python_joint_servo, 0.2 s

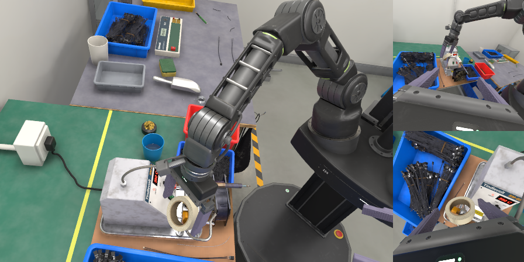R joints 17 35 18 83 148 -55 20, 627 -262 948, 19 6 -98, -14 -99 -9, 110. L joints -11 1 -22 133 61 58 52, 430 56 1083, 24 -89 -39, -96 -27 2, 110. Torso joints 563. Camera 897 -75 1618, -53 -39 -75, -71 69 15
right.servo_j([0.295, 0.615, 0.308, 1.442, 2.589, -0.963, 0.346])
right.gripper.move(0.110)
left.servo_j([-0.188, 0.025, -0.381, 2.313, 1.073, 1.006, 0.908])
left.gripper.move(0.110)
torso.move(0.563)

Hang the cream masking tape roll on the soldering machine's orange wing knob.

right.servo_j([0.292, 0.529, 0.326, 1.493, 2.592, -0.955, 0.360])
